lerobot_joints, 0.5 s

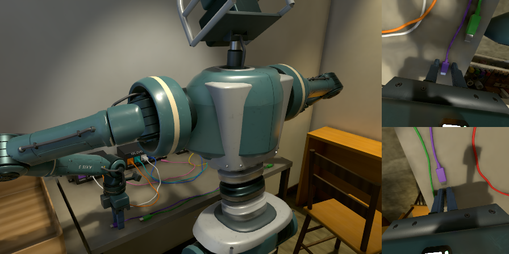R joints 71 90 -115 118 -114 53 -57, 262 -419 12, 0 0 -100, 100 4 0, 8. L joints 63 68 -110 130 -129 65 -17, 259 258 12, 0 0 -100, -100 0 0, 29. Torso joints 448. Base. Camera -463 482 609, 77 -54 -34, -58 -82 1
{"right_j1.pos": 71.4, "right_j2.pos": 90.1, "right_j3.pos": -114.9, "right_j4.pos": 117.7, "right_j5.pos": -114.0, "right_j6.pos": 52.7, "right_j7.pos": -56.6, "right_grip.pos": 8, "left_j1.pos": 63.4, "left_j2.pos": 67.9, "left_j3.pos": -109.6, "left_j4.pos": 130.2, "left_j5.pos": -129.3, "left_j6.pos": 65.2, "left_j7.pos": -17.1, "left_grip.pos": 27, "t1.pos": 448.2, "forward.pos": 0.0, "left.pos": 0.0, "turn_left.pos": 0.0}

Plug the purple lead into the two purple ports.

{"right_j1.pos": 71.4, "right_j2.pos": 89.9, "right_j3.pos": -114.9, "right_j4.pos": 117.7, "right_j5.pos": -114.0, "right_j6.pos": 52.7, "right_j7.pos": -56.5, "right_grip.pos": 21, "left_j1.pos": 63.3, "left_j2.pos": 67.7, "left_j3.pos": -109.7, "left_j4.pos": 129.9, "left_j5.pos": -129.1, "left_j6.pos": 65.0, "left_j7.pos": -17.2, "left_grip.pos": 27, "t1.pos": 447.9, "forward.pos": 0.1, "left.pos": 0.0, "turn_left.pos": 0.0}
